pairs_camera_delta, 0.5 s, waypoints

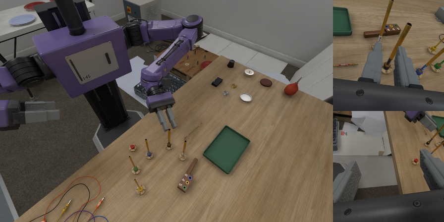R -346 -2 482, 76 -6 64, 63 26 -73, 94. L 11 54 567, 35 89 -28, -91 25 -34, 23. Camera 572, 0 -61 -79

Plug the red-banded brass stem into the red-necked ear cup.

R: position x=+0 y=+0 z=+0 rotation rx=-0.1 ry=+0.0 rz=+0.1 | L: position x=+36 y=-2 z=+18 rotation rx=+7.4 ry=-35.8 rz=-2.0 grip=+3
